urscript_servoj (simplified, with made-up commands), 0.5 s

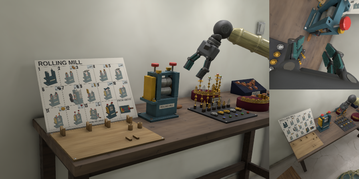R joints 150 97 51 114 92 80 131, 616 -587 210, 48 17 -86, 84 -39 39, 69. Torso joints 542. Base. Camera 369 740 400, 37 -90 -22, -92 -39 4
servoj([2.6099, 1.6905, 0.8850, 1.9935, 1.6096, 1.4043, 2.2792])
rq_move(97)
set_torso([0.542])
set_base([0.000, 0.000, 0.0000])

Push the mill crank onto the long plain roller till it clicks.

servoj([2.6208, 1.6693, 0.9070, 1.9794, 1.6424, 1.4911, 2.2680])
set_base([0.000, 0.000, -0.0004])
